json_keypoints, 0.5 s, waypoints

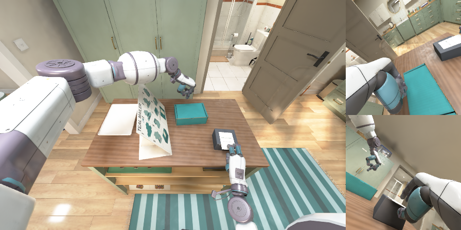R 413 -299 936, 84 -20 -50, 49 -13 86, 28, tips 21 34 153, 30 82 154, 6 83 154. L 769 -92 1020, 1 0 -100, -24 97 -1, 0, tips 30 -54 100, 26 -59 153, 8 -54 93. Base. Head 0 47. Camera 107 1 1548, 68 0 -73, 0 -100 0
{"right": {"points": [311.9, -274.9, 996.2, 401.1, -295.4, 915.0, 424.6, -301.7, 956.7], "thumb": [21.1, 33.7, 152.9], "index": [29.8, 82.1, 154.2], "middle": [6.0, 82.7, 154.2]}, "left": {"points": [768.1, -92.0, 1140.3, 766.7, -82.7, 1020.3, 771.5, -102.1, 1020.4], "thumb": [29.9, -53.7, 100.1], "index": [26.0, -59.2, 153.4], "middle": [8.3, -54.2, 93.2]}, "base": [0.0, 0.0, 0.000], "head": [0.001, 0.821]}

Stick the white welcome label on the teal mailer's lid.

{"right": {"points": [314.8, -275.5, 994.5, 403.7, -296.4, 912.9, 427.5, -302.5, 954.7], "thumb": [20.9, 33.5, 152.9], "index": [29.8, 82.3, 154.3]}, "left": {"points": [767.6, -92.6, 1138.3, 766.0, -83.3, 1018.3, 770.8, -102.8, 1018.4], "thumb": [29.9, -54.9, 99.9], "index": [25.8, -59.4, 153.5], "middle": [8.5, -54.0, 93.4]}, "base": [0.0, -0.1, 0.000]}
